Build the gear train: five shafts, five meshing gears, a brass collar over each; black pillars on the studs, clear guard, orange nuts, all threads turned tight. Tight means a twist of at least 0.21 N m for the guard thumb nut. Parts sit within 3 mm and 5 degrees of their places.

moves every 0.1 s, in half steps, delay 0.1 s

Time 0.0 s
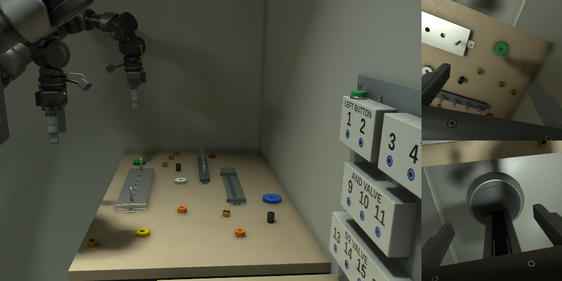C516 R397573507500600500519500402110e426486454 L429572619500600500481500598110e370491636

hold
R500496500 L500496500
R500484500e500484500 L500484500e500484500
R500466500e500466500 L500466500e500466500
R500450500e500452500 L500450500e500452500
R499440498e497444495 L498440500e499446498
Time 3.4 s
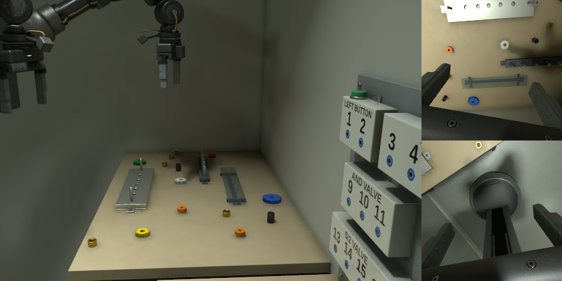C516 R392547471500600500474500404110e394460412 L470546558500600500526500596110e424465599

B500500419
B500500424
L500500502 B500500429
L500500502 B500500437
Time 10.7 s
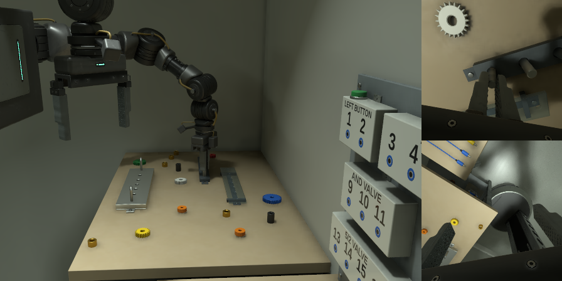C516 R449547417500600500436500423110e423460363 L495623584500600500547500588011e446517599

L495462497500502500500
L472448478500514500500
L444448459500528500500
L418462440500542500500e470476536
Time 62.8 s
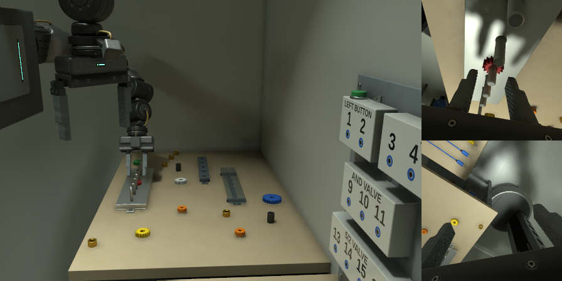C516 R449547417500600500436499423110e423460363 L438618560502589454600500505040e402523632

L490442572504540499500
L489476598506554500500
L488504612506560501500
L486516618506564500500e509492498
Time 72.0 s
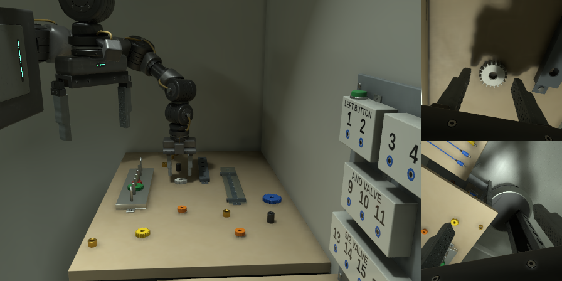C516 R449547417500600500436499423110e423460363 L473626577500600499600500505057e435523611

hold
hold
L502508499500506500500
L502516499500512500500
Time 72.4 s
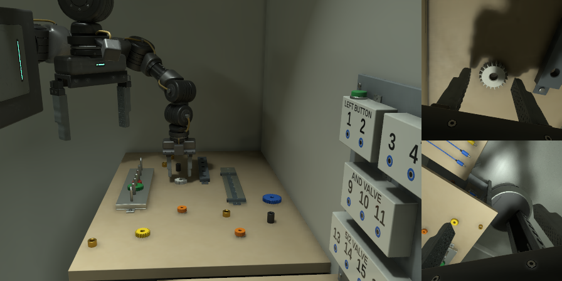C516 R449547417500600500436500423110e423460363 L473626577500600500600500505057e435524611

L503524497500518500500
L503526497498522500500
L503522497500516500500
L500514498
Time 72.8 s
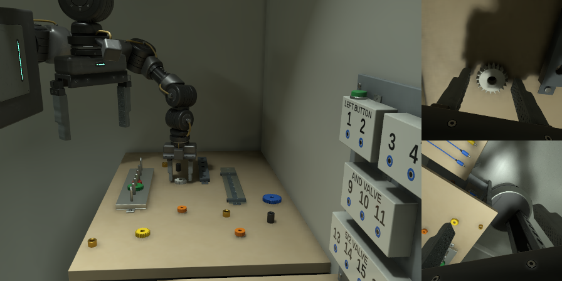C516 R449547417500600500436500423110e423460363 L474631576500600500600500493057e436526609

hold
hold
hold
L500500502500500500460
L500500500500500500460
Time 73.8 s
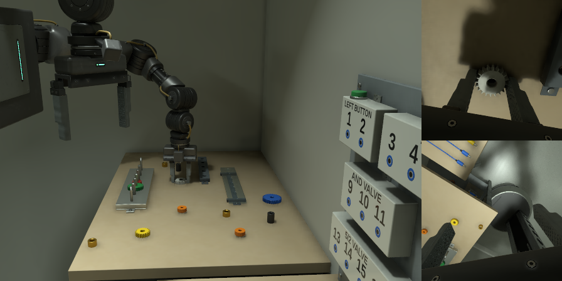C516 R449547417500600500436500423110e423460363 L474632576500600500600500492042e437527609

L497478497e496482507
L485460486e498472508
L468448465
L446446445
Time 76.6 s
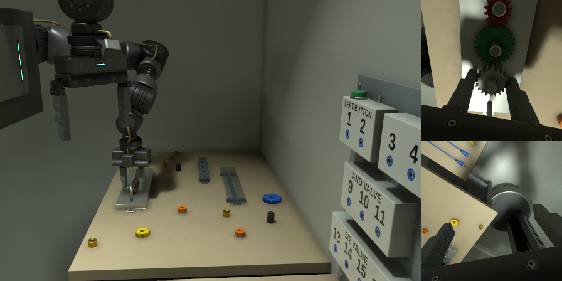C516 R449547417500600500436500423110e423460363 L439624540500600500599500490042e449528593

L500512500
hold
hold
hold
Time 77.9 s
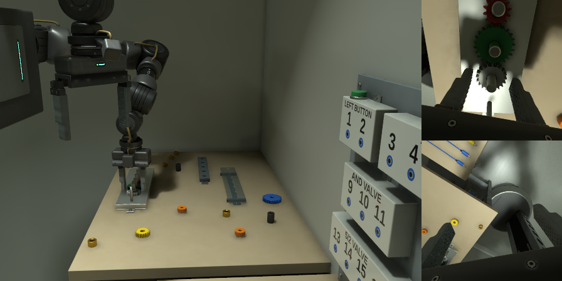C516 R449547417500600500436499423110e423460363 L439623540500600500599500490052e449527592

L556432500494476500500
L592464497487460501500
L616496499485452500500e483488527
L624508499484450498500
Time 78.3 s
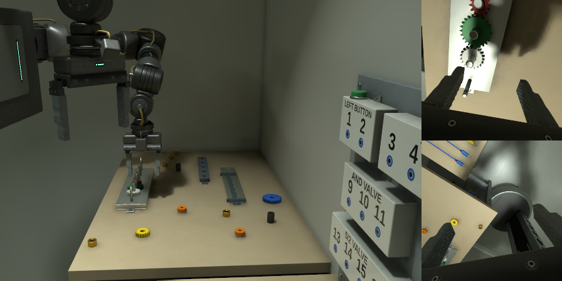C516 R449547417500600500436500423110e423460363 L451612539501600495600500508074e448517597

L624512499485450496500
L623512496485448494500
L623512496486448492500
L623514496486448490500e511520482
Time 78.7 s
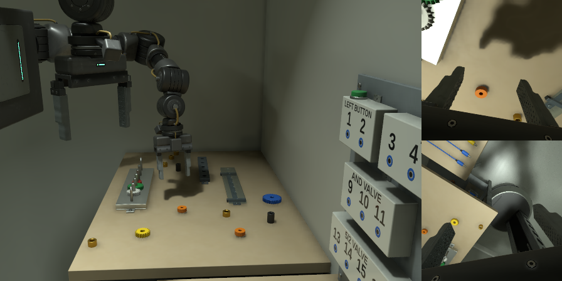C516 R449547417500600500436500423110e423460363 L474614539506599486592501540074e446518599

L624514499486448490500e514518477
L624514499488448489500e519522468
L624514499489448487500e520524464
L623514496489448487500
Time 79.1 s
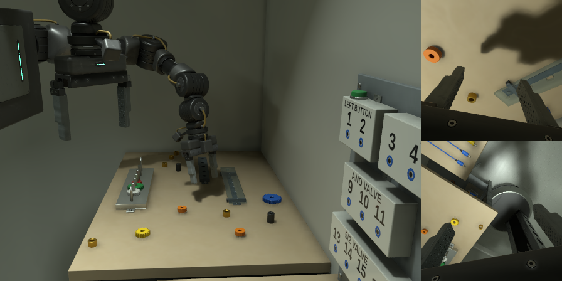C516 R449547417500600500436500423110e423460363 L498616539517597481573500568074e449522594

L623514496489446485500
L623514496491448485500
L623514496494448484500
L623514496496448484500
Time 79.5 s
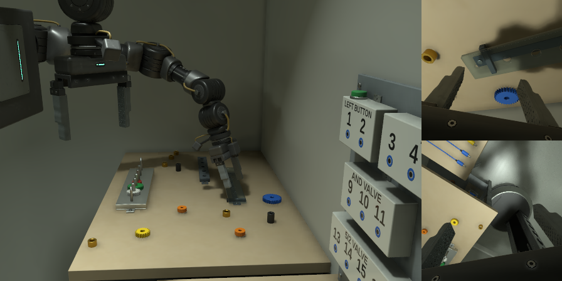C516 R449547417500600500436500423110e423460363 L521619539531594483546501589074e453527585

L621514494496448484500
L615516496498450485500
L583524497499464487500
L548530498500478492500
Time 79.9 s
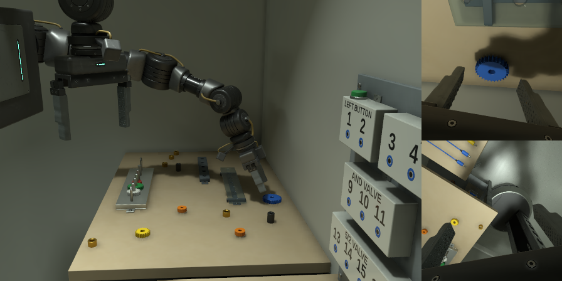C516 R449547417500600500436499423110e423460363 L544621539543590493515501599074e459534566

L519526499
hold
hold
hold
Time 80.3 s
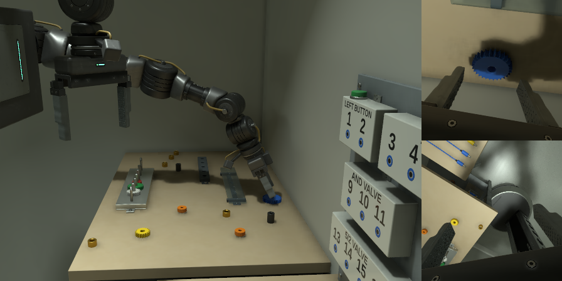C516 R449547417500600500436500423110e423460363 L548625538546589495509501600074e460539554

hold
L503508497500502498500
L503516495500506498500
L503526495
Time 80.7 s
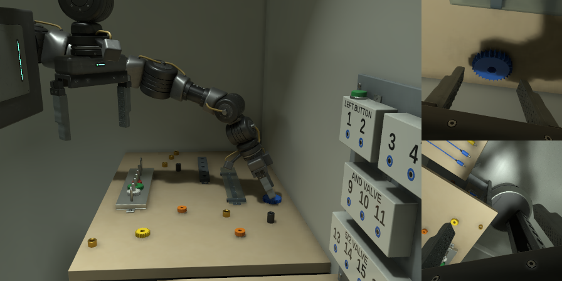C516 R449547417500600500436500423110e423460363 L548626538546589495510500600074e460539554

L502528499500504500500e498524452
L502522499e496520458
L500514500500500500460e496514474
L500504500500500500460e499506489
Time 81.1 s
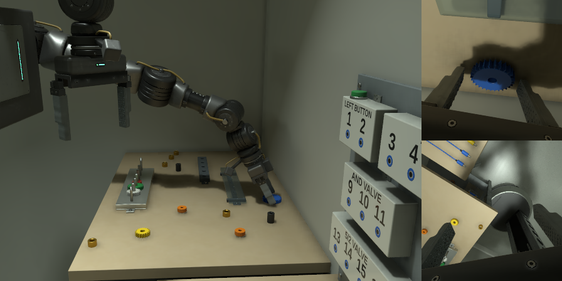C516 R449547417500600500436499423110e423460363 L548630538546589494512500599074e459543546

L500502500500500500460e499502496
L500498500500500500460e500498500
L500500500500500500460e500498500
L500500500500500500490
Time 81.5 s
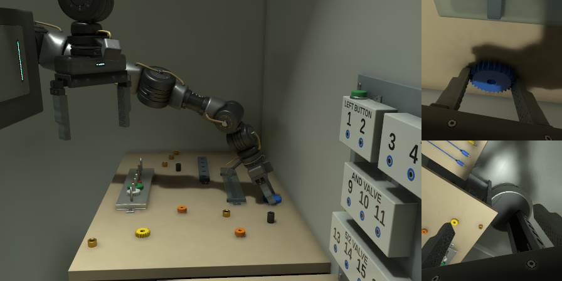C516 R449547417500600500436500423110e423460363 L548631538546589494512500599058e459544545

L498500500500500500490
L496492499500500500490e500498523
L495480503e500494541
L493470504500502500500e501490560
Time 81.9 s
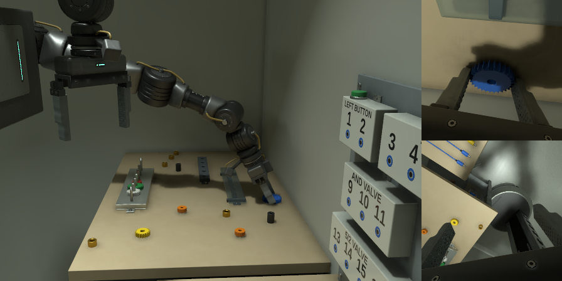C516 R449547417500600500436500423110e423460363 L548630537546588494512500599058e459544546

L479468509500510500500e494486596
L457474514500520500500
L441478520500526500500
L426480522498532501500
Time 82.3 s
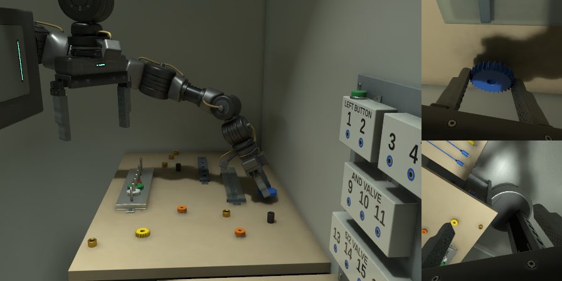C516 R449547417500600500436500423110e423460363 L543625539546588491520499598058e458542563

L406484527500538502500
L388486533500546502500
L379488535500548502500
L379488535498550501500e432478613
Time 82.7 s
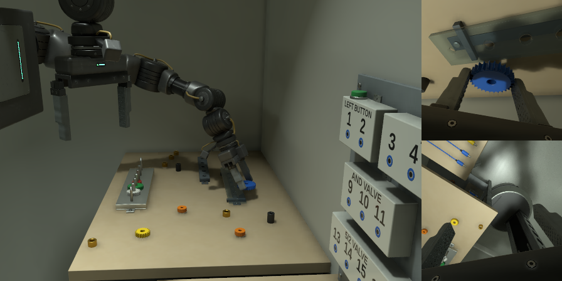C516 R449547417500600500436500423110e423460363 L526621544542589481544499590058e449540587

L382490534498550501500e434478597
L382490534500550502500e432474588
L380490533500550502500e430474581
L379488535500550502500
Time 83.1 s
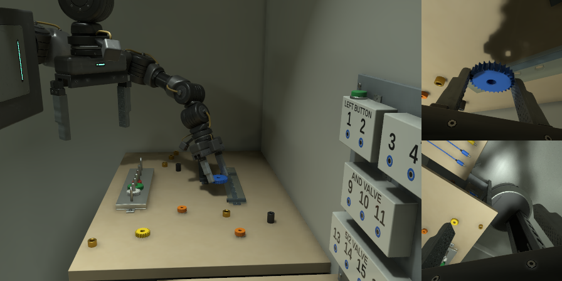C516 R449547417500600500436499423110e423460363 L504619551534589468570499572058e436536607

L379488535500550502500
L381488536500550502500
L379490535500550502500
L379490535499550504500
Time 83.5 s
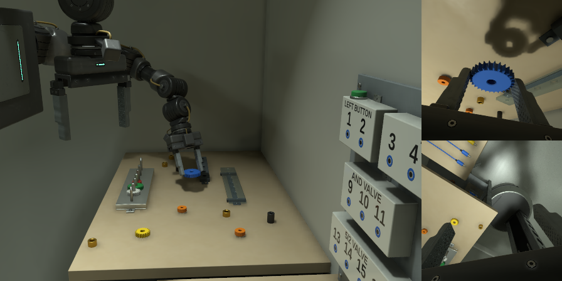C516 R449547417500600500436500423110e423460363 L482616557522589460589498546058e423531619

L380490533499548504500
L382488534500548502500
L379488535500550502500
L381488536500550502500
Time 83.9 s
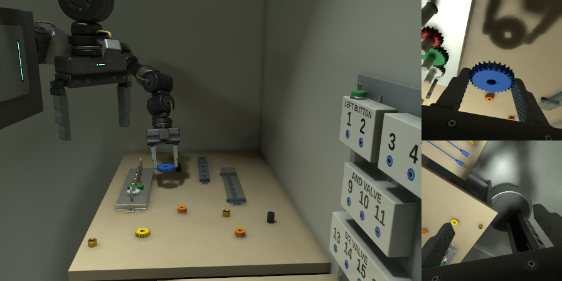C516 R449547417500600500436500423110e423460363 L460614564509589455599499516058e410527628

L384490534500548502500
L402500528500540502500
L433514518499528504500
L466522510500514502500
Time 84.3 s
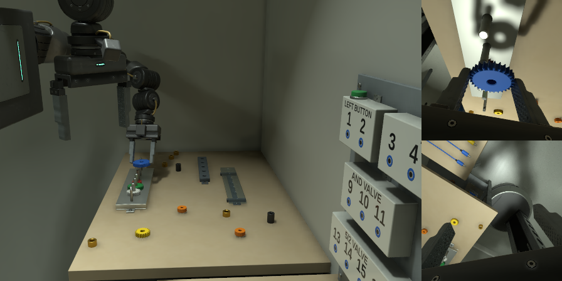C516 R449547417500600500436500423110e423460363 L439613570495589455599499487058e399523633

hold
hold
hold
hold
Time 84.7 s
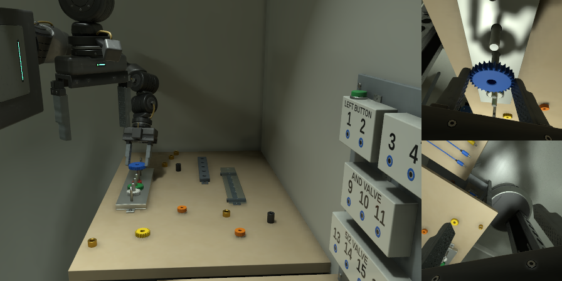C516 R449547417500600500436499423110e423460363 L437615571493589455599500483058e398523633

L500502498
L503506497
L503510497
L500516498e511498497
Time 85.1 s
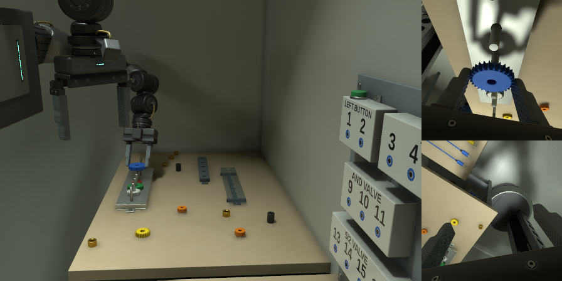C516 R449547417500600500436500423110e423460363 L437616570493589455599500483058e398523633

L500526500e509504496
L500534500e512510495
L500536502
L500532500
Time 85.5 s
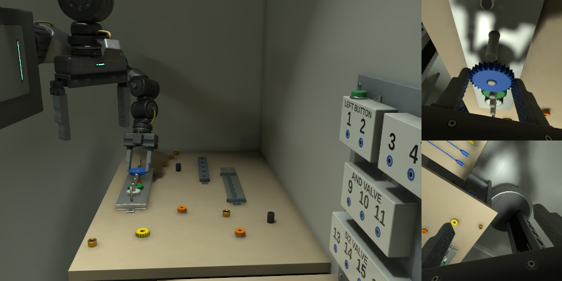C516 R449547417500600500436500423110e423460363 L437621570493589455599500483058e400525632

L500526500
L498522500
hold
L500504500
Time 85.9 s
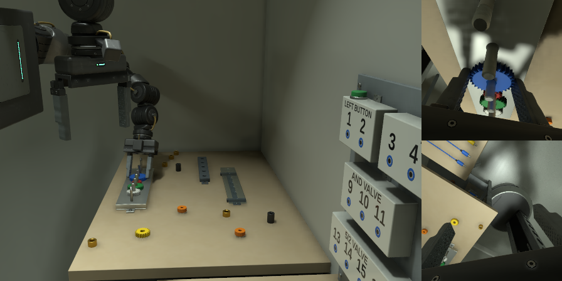C516 R449547417500600500436500423110e423460363 L437626570493589455599500483058e402527631

hold
hold
L500500500500500500510
hold
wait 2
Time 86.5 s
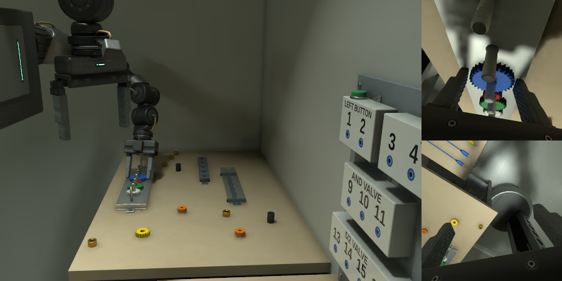C516 R449547417500600500436500423110e423460363 L437626570493589455599500483068e402527631

L500490500
L500472500
L500444498
L499420498
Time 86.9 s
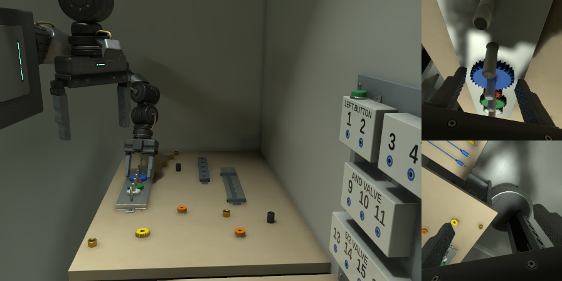C516 R449547417500600500436499423110e423460363 L437624570493589455599500483068e401526631

L503408480502498500486
L508418453508496500500
L515444417513494499500
L521478394517494498500
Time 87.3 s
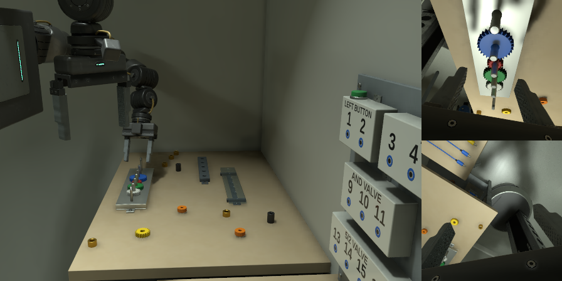C516 R449547417500600500436499423110e423460363 L438609567494590456599500485060e399521633

L524504382519492499500e626526435
L526516376519492499500e641526417
L524516376519492499500
L521516377519492499500
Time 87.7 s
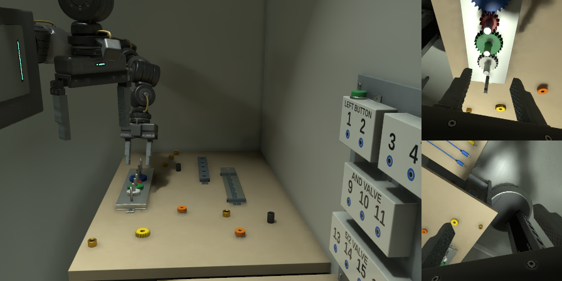C516 R449547417500600500436499423110e423460363 L442607546497594467599500490054e420525622

L521516377519490499500
L521516377519490499500e624510340
L523516378519490499500e612486329
L521514377519492499500e597470314
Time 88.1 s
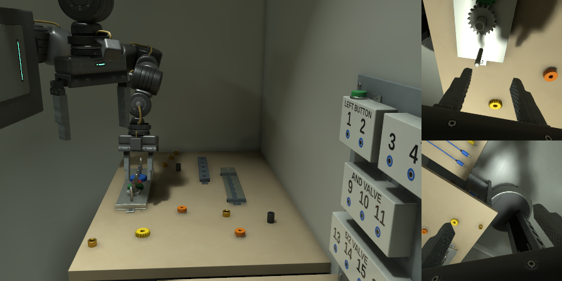C516 R449547417500600500436499423110e423460364 L447611523499598478600501496054e446530596

L521516379521492499500e577466311
L521514379521492499500e555464310
L521526388519492499500e533476323
L518548399516492500500e513504346
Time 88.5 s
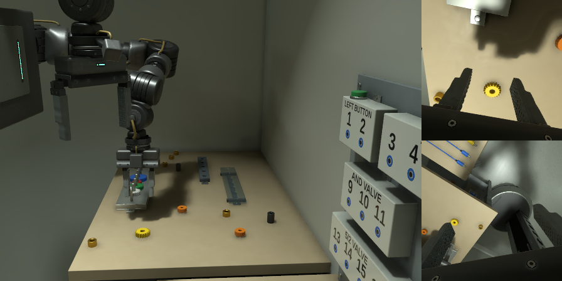C516 R449547417500600500436499423110e423460364 L451614500500600492600500501054e462524561

L513562427510494501500
L508560461506498500500
L503544488
L500524500
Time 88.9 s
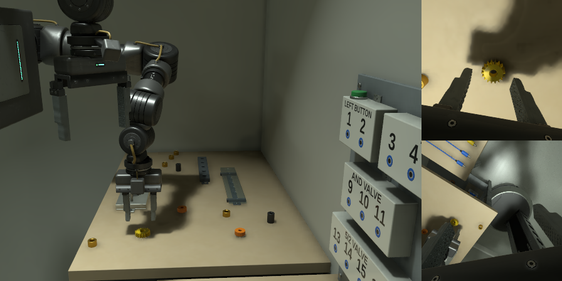C516 R449547417500600500436500423110e423460363 L454623484500600500600500505054e463527538

hold
hold
hold
L500506498500496500500
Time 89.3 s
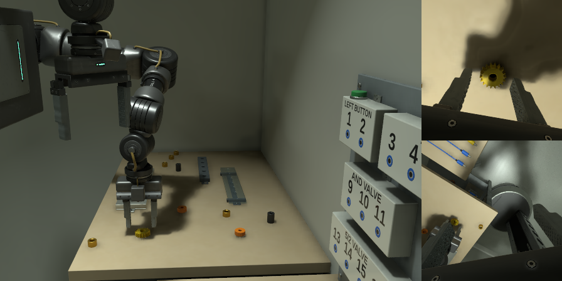C516 R449547417500600500436500423110e423460363 L454626484500600500600500505054e463530537

L500514498500494500500
L500524498500492500500
L503526497500492500500
L503522497500494500500
